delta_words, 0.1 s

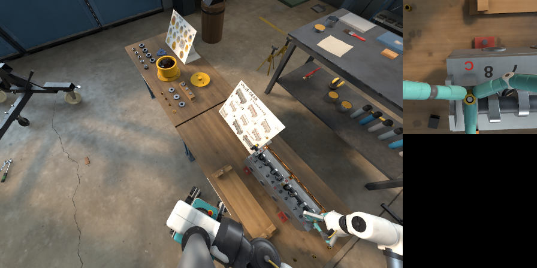R 526 851 -51, -1 100 0, 0 0 100, 10, tips 0 -11 166, 10 5 168, -9 6 167. Base. Camera 1017, -1 89 45, 100 1 0

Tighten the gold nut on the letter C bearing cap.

R up 1 tipaway 0 open 3t500498500i502501500m498501500 B500500500
